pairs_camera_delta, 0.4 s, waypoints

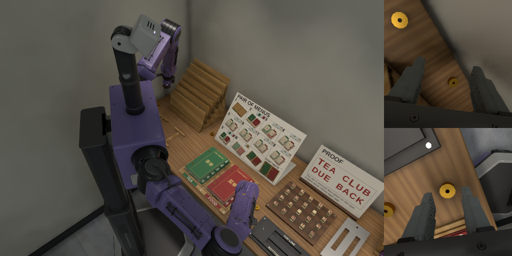R 211 390 1201, 0 70 72, -89 32 -32, 38. L -168 -261 1759, -16 40 90, 1 -91 41, 62. Base. Camera 1177, 0 -70 -72

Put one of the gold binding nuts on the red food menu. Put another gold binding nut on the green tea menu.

R: position x=+0 y=+0 z=+0 | L: position x=+12 y=-19 z=-5 rotation rx=+7.6 ry=+10.5 rz=+26.3 | base forward=+0 left=+0 turn_left=+0.0
